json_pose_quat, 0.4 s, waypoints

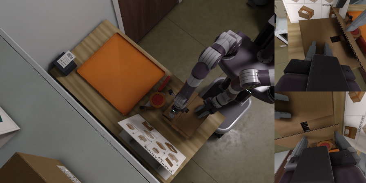R 501 -162 1007, 6 0 -100, 100 1 6, 94. L 416 -58 963, 77 -27 -58, -33 -94 0, 30. Base. Camera 875 25 2649, -17 -26 -95, -71 70 -7
{"right": {"position": [0.501, -0.162, 1.007], "rotation": [0.021, 0.703, 0.710, 0.022], "gripper": 0.094}, "left": {"position": [0.416, -0.058, 0.963], "rotation": [0.078, 0.877, -0.151, 0.450], "gripper": 0.030}, "base": [0.000, 0.000, 0.000]}

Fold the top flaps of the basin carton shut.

{"right": {"position": [0.501, -0.136, 0.959], "rotation": [0.020, 0.706, 0.708, 0.026]}, "left": {"position": [0.416, -0.057, 0.960], "rotation": [0.078, 0.879, -0.150, 0.445]}}
